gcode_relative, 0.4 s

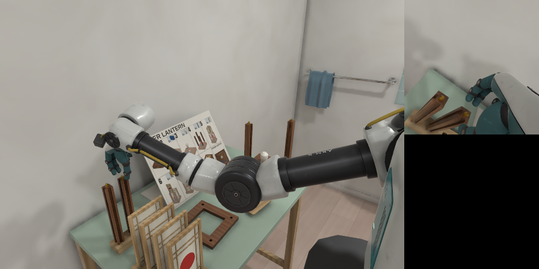R 708 -131 268, 0 0 -100, 99 -16 0, 37, tips 15 20 124, 24 73 125, 6 73 125, -10 40 66, -21 39 59. Base. Camera 124 332 714, 48 -77 -43, -86 -51 -4

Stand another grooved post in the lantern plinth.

G91 G1 X-0.5 Y-0.4 Z-26.8 A0.0 B0.0 C0.0 S29.0
M100 (thumb) -0.1 4.9 0.0
M100 (index) 0.0 -4.6 -0.4
M100 (middle) 0.3 -4.9 0.1
